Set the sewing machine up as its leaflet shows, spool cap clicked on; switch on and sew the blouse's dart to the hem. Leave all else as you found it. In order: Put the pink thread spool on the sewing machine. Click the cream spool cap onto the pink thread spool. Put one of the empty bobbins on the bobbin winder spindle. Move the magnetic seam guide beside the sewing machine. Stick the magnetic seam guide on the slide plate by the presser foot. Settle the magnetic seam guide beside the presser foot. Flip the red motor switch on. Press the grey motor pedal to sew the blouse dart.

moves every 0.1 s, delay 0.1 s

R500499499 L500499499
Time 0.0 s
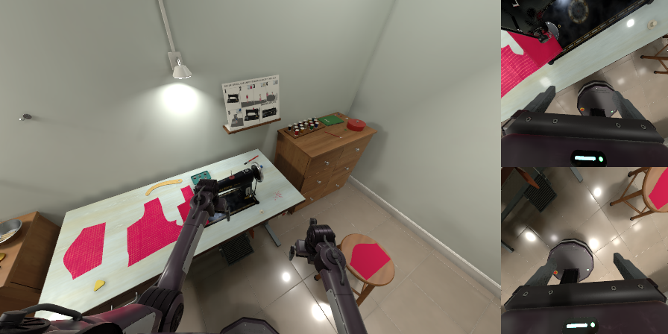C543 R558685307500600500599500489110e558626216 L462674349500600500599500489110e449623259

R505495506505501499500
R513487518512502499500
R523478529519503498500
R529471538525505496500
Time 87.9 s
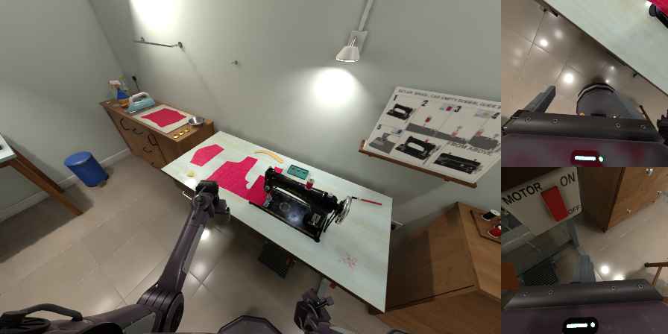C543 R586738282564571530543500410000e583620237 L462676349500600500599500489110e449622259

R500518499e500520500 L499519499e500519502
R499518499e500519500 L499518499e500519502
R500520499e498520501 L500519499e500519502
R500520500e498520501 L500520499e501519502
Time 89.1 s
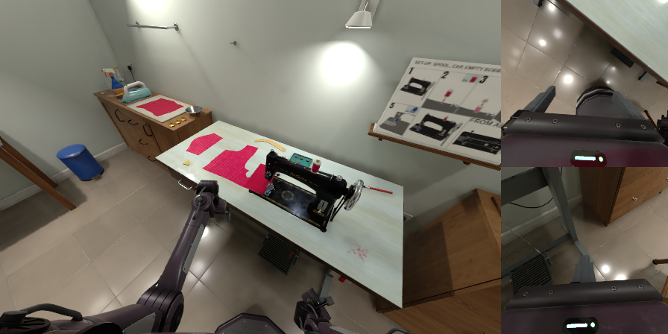C543 R586738282564571530543500410000e583620237 L462675349500600500599500489110e449622259

R499518500e500519501 L500518500e501519502
R499519499e500520501 L500518500e500519502
R500519499e500520500 L499519499e500520501
R500519499e500520500 L499519499e500520501
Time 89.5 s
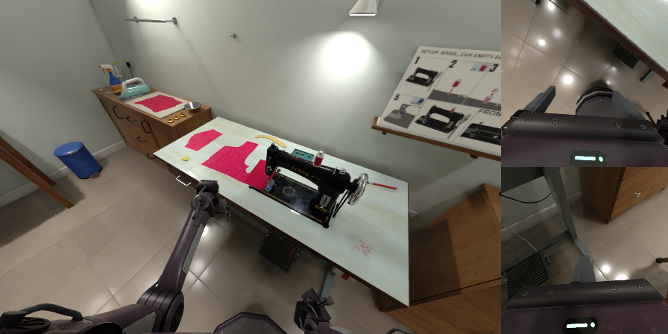C543 R586738282564571530543500410000e583620237 L462675349500600500599500489110e450621259

R500519500e499520501 L500519499e500520501
R500519500e499520501 L500519499e500520502
R500519500e499520500 L500520499e500519502
R500518499e501519500 L500518499e500519502
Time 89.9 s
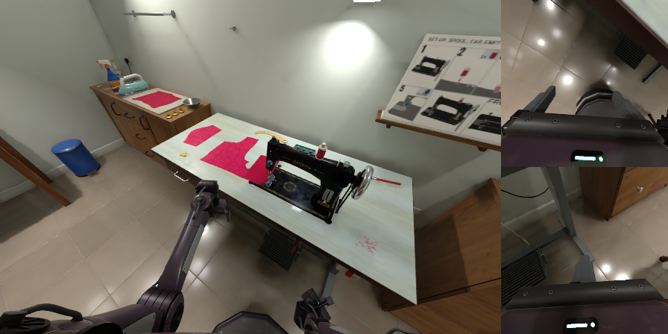C543 R586738283564571530543500410000e583620237 L462675349500600500599500489110e449622259

R500515499e504518500 L500515499e500519501
R500511500e507516500 L499511500e500518502
R500507500e504510501 L499507500e500511502
Re500504501
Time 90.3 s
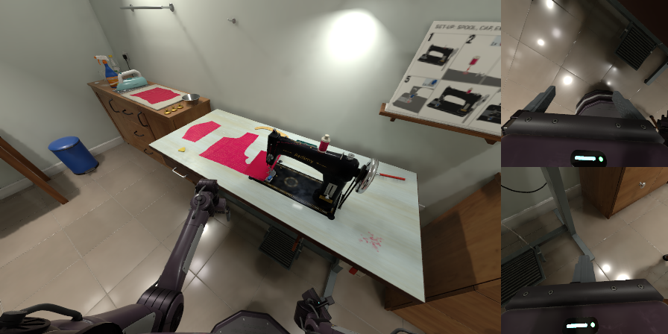C543 R586736282564571530543500410000e585619237 L462674349500600500599500489110e449622259

L500500499
hold
hold
hold
R500501499 L500501499
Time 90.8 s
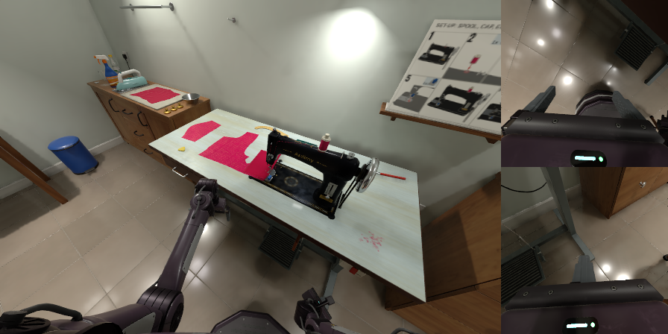C543 R586736283564571530543500410000e585620237 L462674349500600500599500489110e449623259

R500505499e499506500 L500505499e500505501
R499511500e500512501 L500511499e500511501
R499516500e500518501 L500516500e500517501
R500521500e497521500 L499521500e500519501
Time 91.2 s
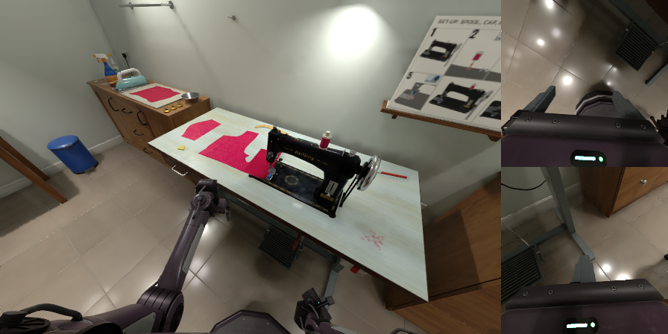C543 R586736283564571530543500410000e585619237 L462674349500600500599500489110e449622259

R500525499e493523500 L499525499e500520501
R500524499e494522501 L500524499e500520501
R500521499e498521501 L500521499e500520501
R500519500e499520500 L500519499e500520501
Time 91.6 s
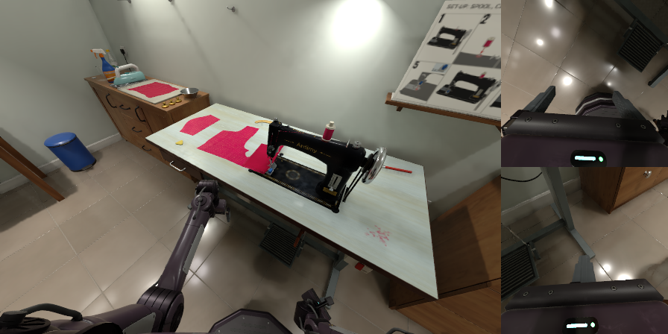C543 R586738282564571530543500410000e583620237 L462676349500600500599500489110e449621259

R500518500e501520500 L500518499e500519501
R500518500e500520500 L500518500e500520502
R500519500e500520501 L500519500e500520502
R500519499e500520501 L499519499e500520501
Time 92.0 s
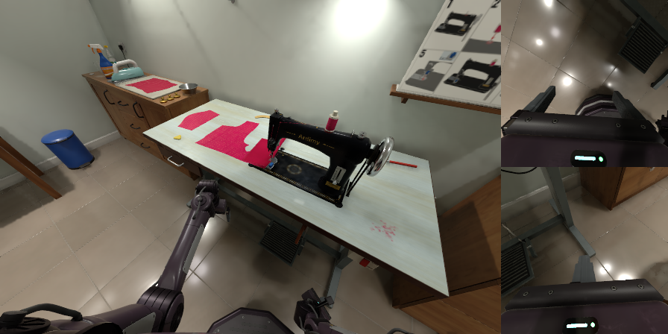C543 R586738283564571530543500410000e583620237 L462675349500600500599500489110e449621259

R500520500e498520501 L499520499e500520501
R500519500e499520500 L500518500e500519501
R499519500e500520500 L500519500e500520501
R500519499e500520500 L500519499e500520501
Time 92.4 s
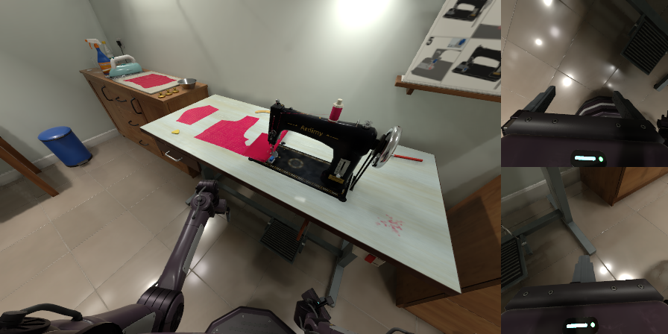C543 R586738283564571530543500410000e583620237 L462675349500600500599500489110e449621259

R500518499e501519500 L500518499e500520501
R500513499e506518500 L500513499e500519502
R500507500e506512500 L500507500e500513502
L500502500
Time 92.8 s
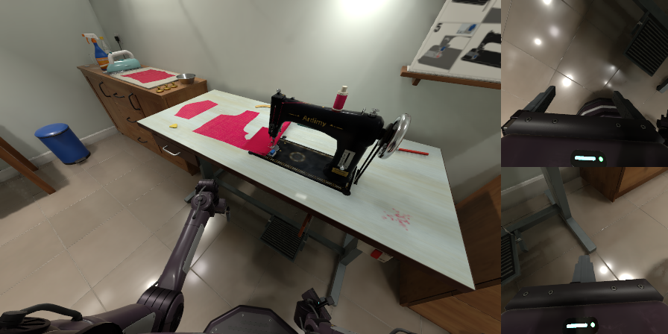C543 R586736282564571530543500410000e584620237 L462674349500600500599500489110e449622259

hold
hold
hold
hold
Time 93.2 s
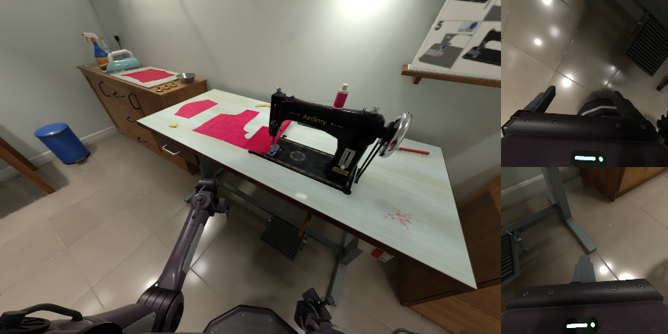C543 R586736283564571530543500410000e585620237 L462674349500600500599500489110e449623259

R500502500 L500501499
R500507500e499507501 L500507499e500507501
R499511500e501513501 L499512500e500513501
R500512500e501514500 L499512500e500514501
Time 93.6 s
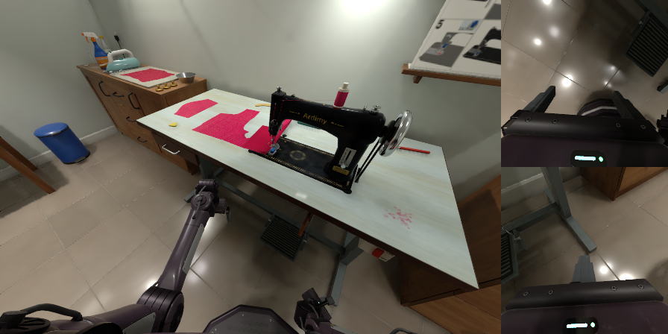C543 R586736283564571530543500410000e584619237 L462674349500600500599500489110e449622259

R500506500e500508500 L500506500e500507501
R500501499
hold
hold
hold
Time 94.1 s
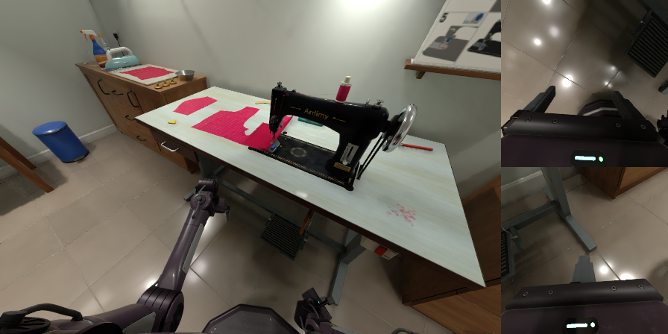C543 R586736283564571530543500410000e585620237 L462674349500600500599500489110e449623259

hold
R500501500 L500501499
R500502500 L500502499
Re500503501 Le500503501
hold
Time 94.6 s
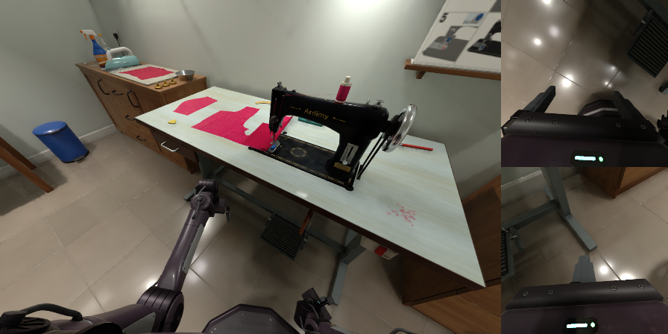C543 R586737283564571530543500410000e584620237 L462674349500600500599500489110e449623259

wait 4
R500500499
hold
R500500500 L500500500
hold
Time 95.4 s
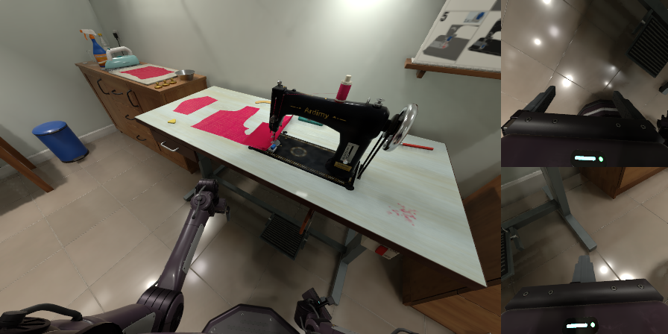C543 R586736283564571530543500410000e585620237 L462674349500600500599500489110e449623259

R499500500
hold
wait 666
R500499500 L499500499
Re504502500 L499502499e500503501
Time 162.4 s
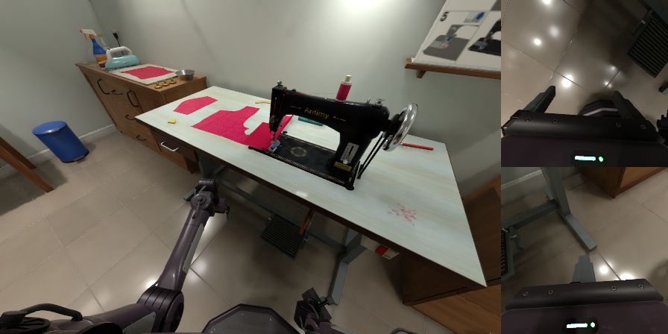C543 R586736283564571530543500410000e585620237 L462674349500600500599500489110e449623259

R500498500e508504500 L500505500e500507501
Re511506500 L500508500e500510501
Re512507501 L500510499e500512501
Re513508501 L500513499e500514501
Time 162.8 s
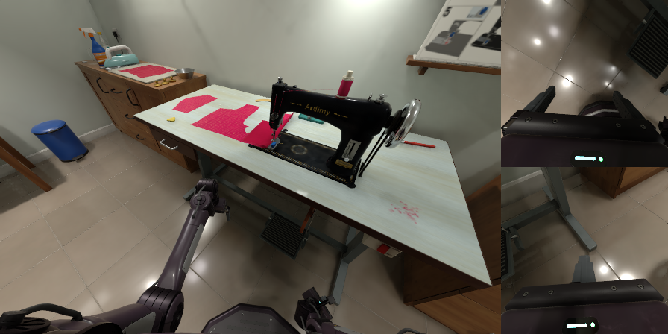C543 R586733283564571530543500410000e588618237 L462674349500600500599500489110e449622259

Re514509501 L500516500e500516501
Re515510501 L500517500e500518501
Re515511502 L500518499e500519501
Re515511503 L500519499e500520501
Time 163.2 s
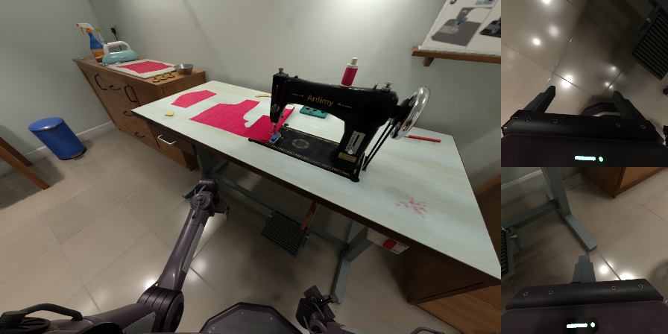C543 R586725283563571530543500410000e594615237 L462674349500600500599500489110e449621259

Re514511503 L499520500e500520501
Re513511503 L500520500e501520501
Re512510504 L500519500e501520501
Re512510505 L500518499e500520501
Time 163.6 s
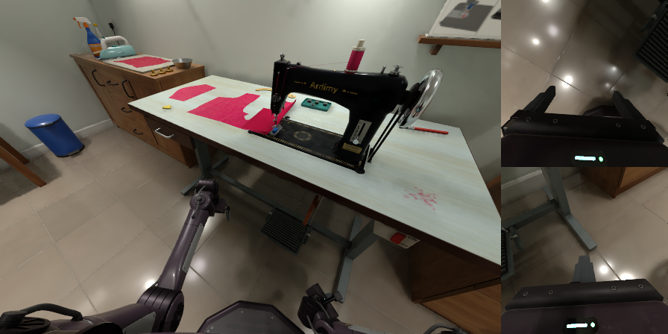C543 R586716283563571530543500410000e601610239 L462674349500600500599500489110e449621259

Re510510505 L500517499e500518501
Re508509504 L499515499e500516501
R500500500e506507503 L499513500e500513501
Re505506503 L500511500e500511501
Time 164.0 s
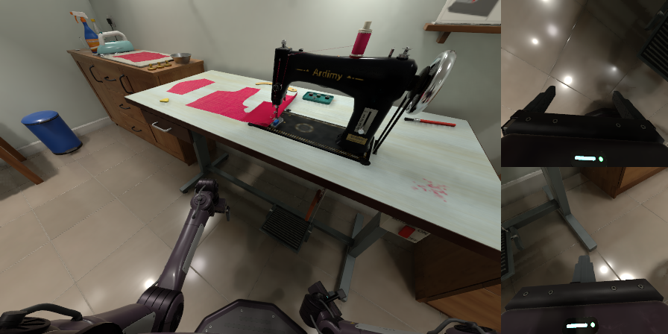C543 R586708283564571530543500410000e607606241 L462674349500600500599500489110e449623259

L500508500e500508501
R500500499 L500505499e500505501
Le500502501
hold
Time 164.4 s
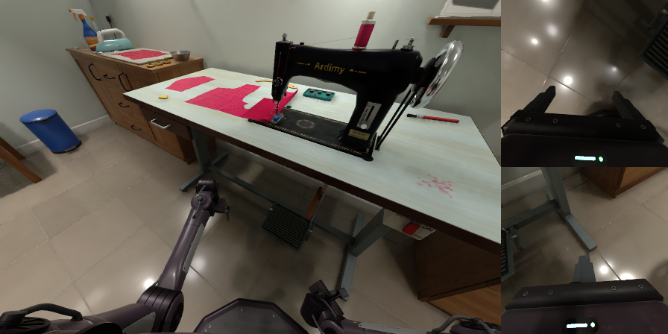C543 R586705283564571530543500410000e608605242 L462674349500600500599500489110e449622259

R500500500
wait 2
R494499513499495501500
R488498528499489502500
R483497541499485502500
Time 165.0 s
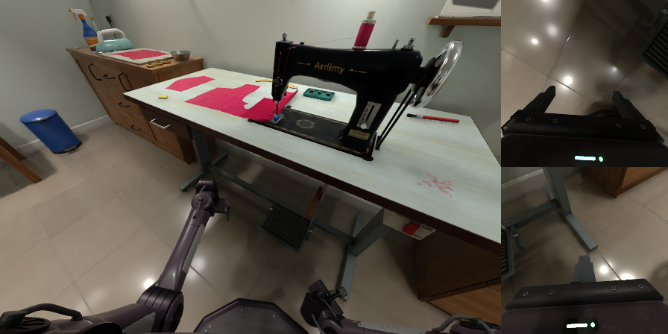C543 R585705285562572532546500411000e608605242 L462674349500600500599500489110e449623259

R478497549498481503500
R475497554497479504500
R474498554496478504500e495500510
R473500554496477503500
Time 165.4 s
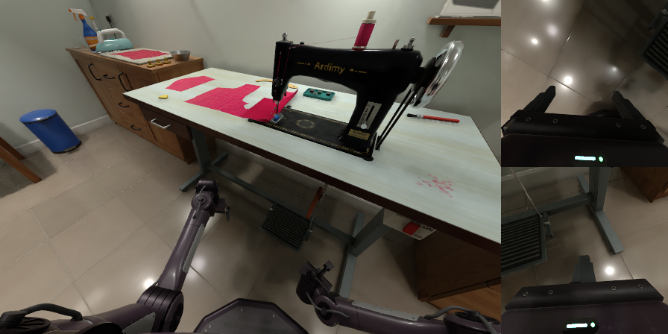C543 R576704306549575545568500427000e606605245 L462674349500600500599500489110e449623259

R472501553496477503500
R471504549496477503500
R471507546496478503500
R475511537496481503500e481502522
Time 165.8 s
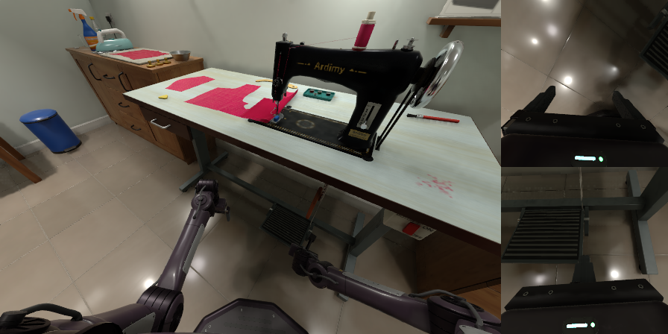C543 R564706329528580553589499455000e601606252 L462674349500600500599500489110e449623259

R481512528497485502500
R489512517498491501500
R494510508499496500500
R498505503500498500500
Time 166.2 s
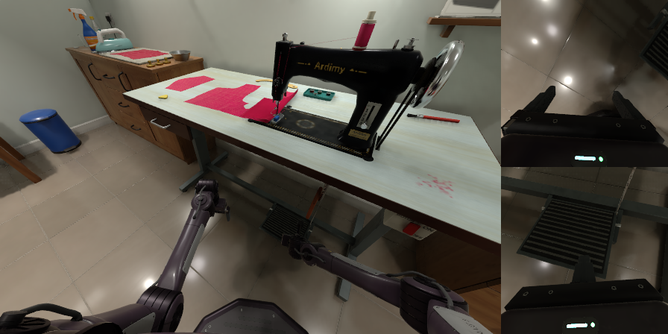C543 R556711342514583554597500476000e593607260 L462674348500600500599500489110e449623259

hold
hold
hold
R500508498
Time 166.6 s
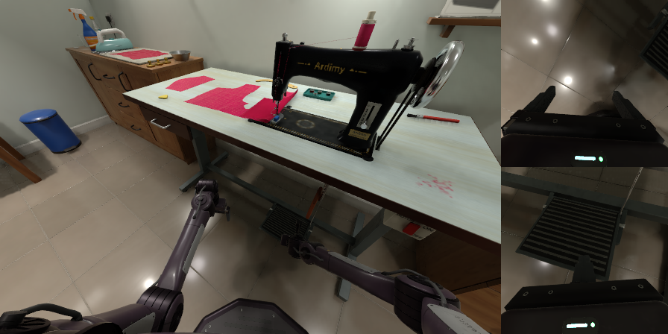C543 R555713343513583554597499478000e592608260 L462674349500600500599500489110e449623259

R499517498 L500499500
R499518498
R500514499
R500513499
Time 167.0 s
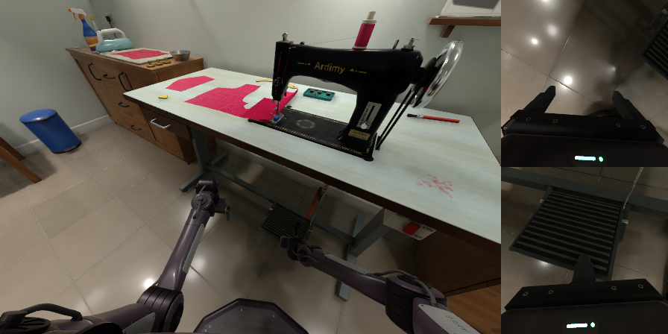C543 R555719342513583554597500478000e587610261 L462674349500600500599500489110e449623259

R500512498
R501513498
R501512499
R502508499
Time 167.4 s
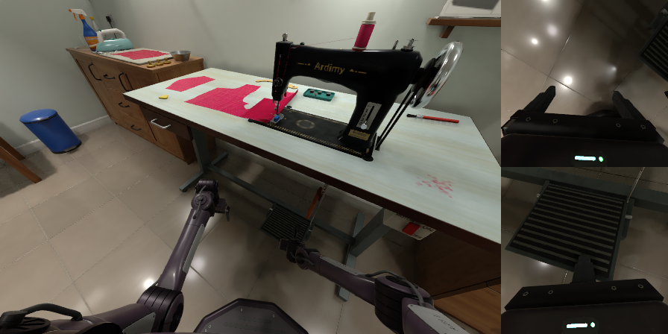C543 R555724342512583554598500478000e583612261 L462674349500600500599500489110e449623260

R502505500
hold
hold
hold
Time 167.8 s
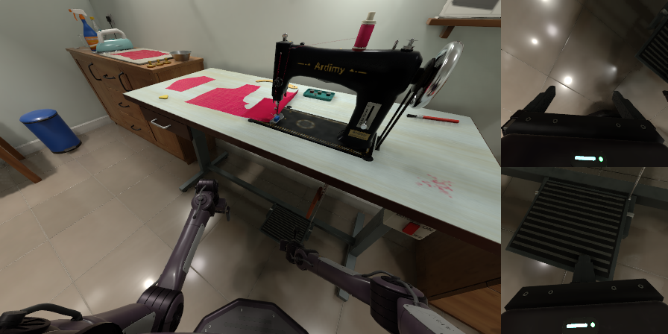C543 R555725342512583554598500478000e581613261 L462674349500600500599500489110e449623260

hold
hold
hold
hold
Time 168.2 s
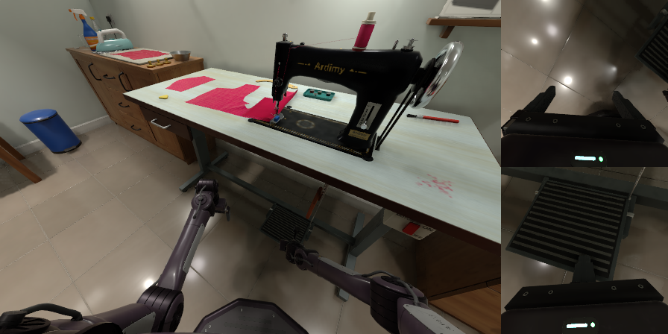C543 R554725342512583554598500478000e581613261 L462674349500600500599500489110e450623260

hold
hold
hold
hold
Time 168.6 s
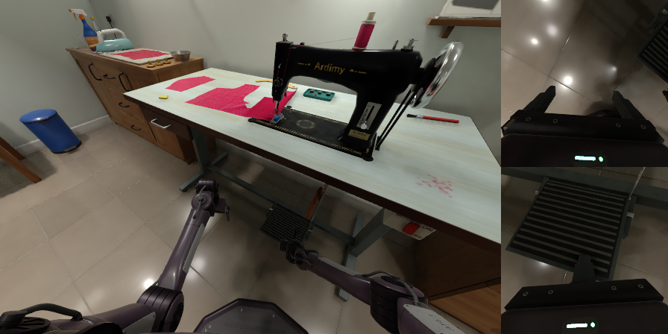C543 R554725342512583554598500478000e581613261 L462674349500600500599500489110e450623260

hold
hold
hold
hold
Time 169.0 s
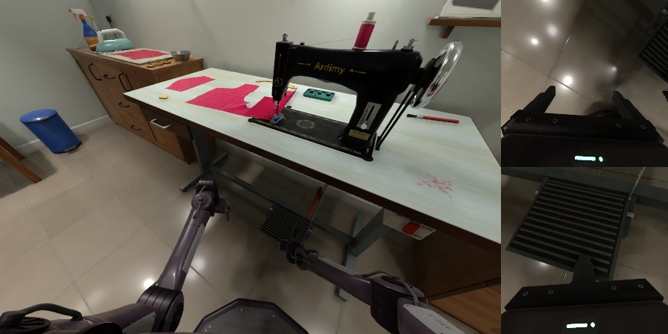C543 R554725342512583554598500478000e581613261 L462674349500600500599500489110e450623260

hold
hold
hold
hold
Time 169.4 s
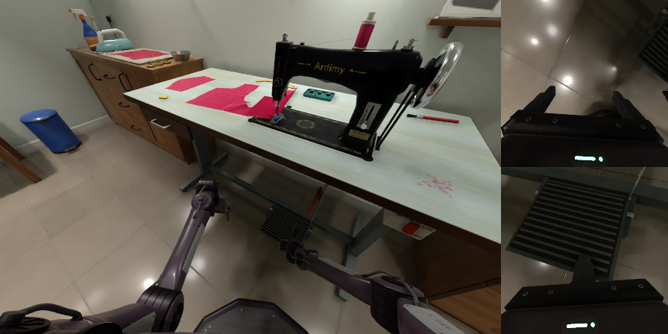C543 R554725342512583554598500478000e581613261 L462674349500600500599500489110e450623260

hold
hold
hold
hold
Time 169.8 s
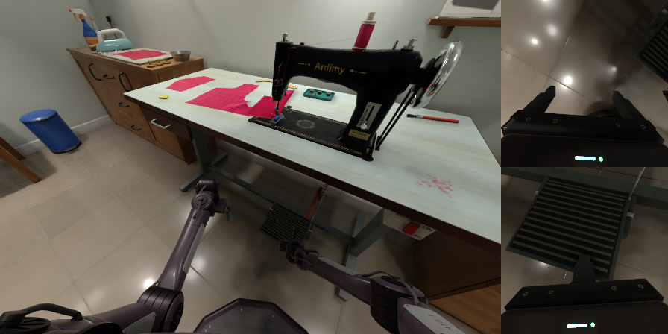C543 R554725342512583554598500478000e581613261 L462674349500600500599500489110e450623260

hold
hold
hold
hold
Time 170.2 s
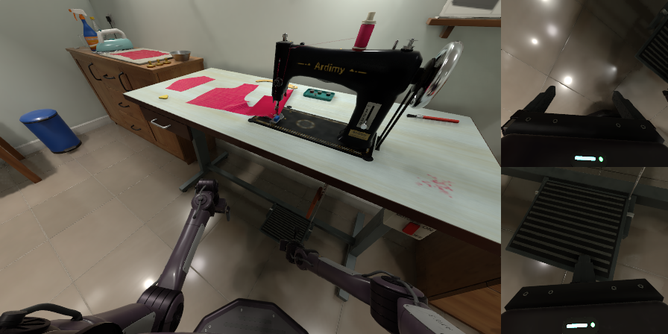C543 R554725342512583554598500478000e581613261 L462674349500600500599500489110e450623260

hold
hold
hold
hold
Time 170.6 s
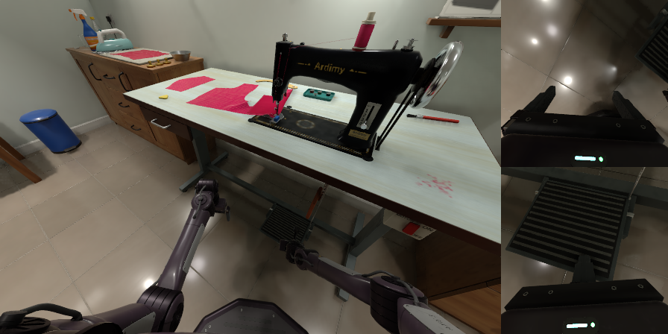C543 R554725342512583554598500478000e581613261 L462674349500600500599500489110e450623260

hold
hold
hold
hold
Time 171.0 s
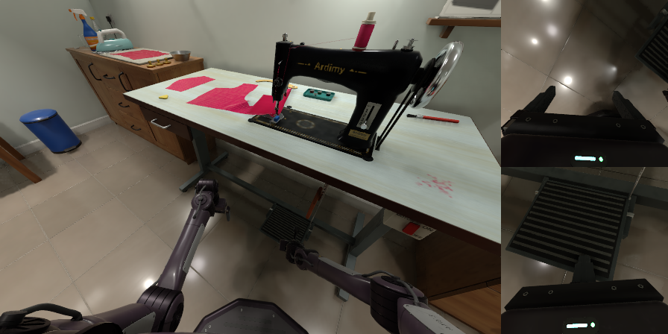C543 R554725342512583554598500478000e581613261 L462674349500600500599500489110e450623260

hold
hold
hold
hold
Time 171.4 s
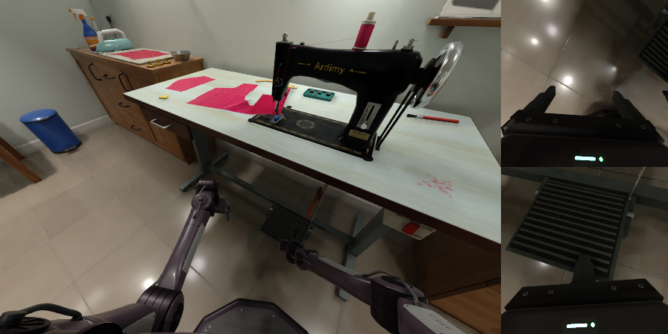C543 R554725342512583554598500478000e581613261 L462674349500600500599500489110e450623260

hold
R503488500500501500500e513495501
R503472499500501500540e528489499
R504469495500502499540
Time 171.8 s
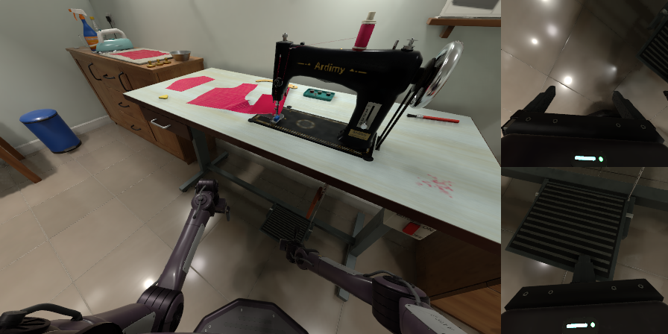C543 R555722343513583554597500477000e584611261 L462674349500600500599500489110e450623259

R506471492501504499540
R511476484502509500540
R517482474503513499540
R520487468503515498540
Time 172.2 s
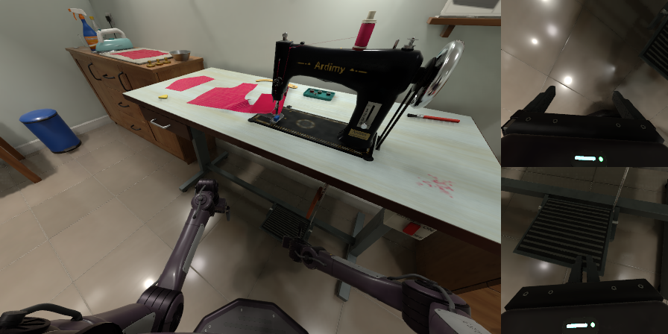C543 R558710338517582554595500470014e596608257 L462674349500600500599500489110e449623259

R521489466504517498540
R521491466504517498540e513496487
R519493469503515498540
R514495478502511499538
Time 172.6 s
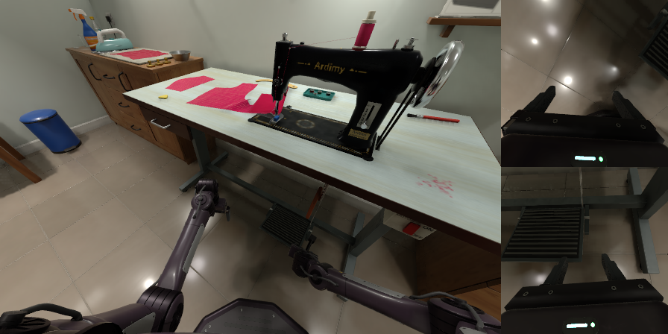C543 R566706324532579552586500448071e603606250 L462674349500600500599500489110e449623259

R509497484501507499500
R505498492
hold
R500499500
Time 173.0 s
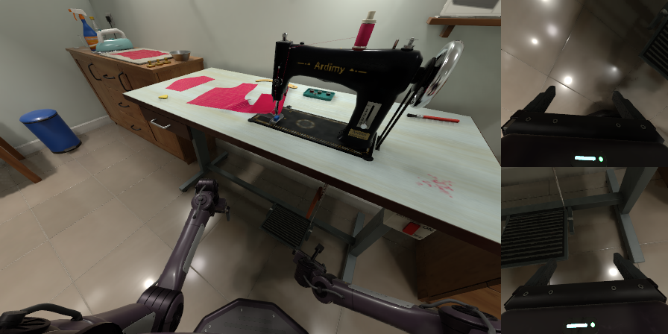C543 R571704317539578550579500439109e605605247 L462674349500600500599500489110e449623259

hold
hold
hold
hold
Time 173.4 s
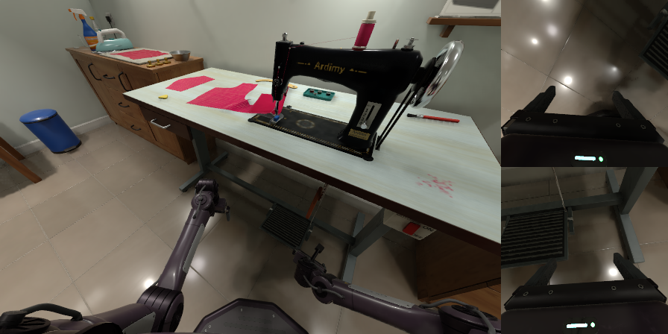C543 R571704317539578550579500439109e605605247 L462674349500600500599500489110e449623259

hold
hold
hold
hold
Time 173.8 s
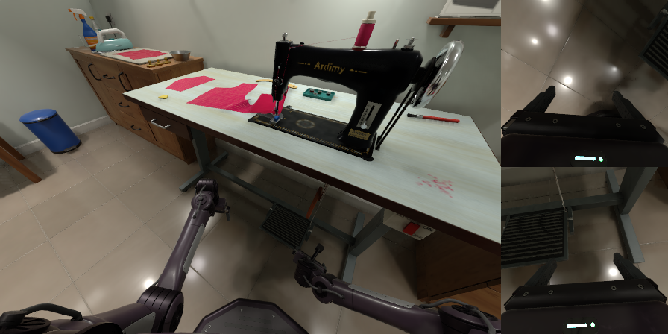C543 R571704317539578550579500439109e605605247 L462674349500600500599500489110e449623259

done
